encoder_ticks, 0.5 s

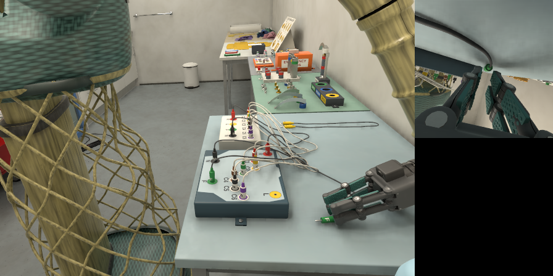R joints 88 15 -11 59 -5 -96 -15, 590 -490 38, -93 7 -35, -8 -100 0, 19. Torso joints 822. Base. Camera 290 -896 424, 10 90 -43, 99 -15 -7
3046,2215,1917,2717,1995,950,1873,19,822,0,0,2048

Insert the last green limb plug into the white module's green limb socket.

3038,2216,1920,2711,1998,954,1876,19,822,0,0,2048
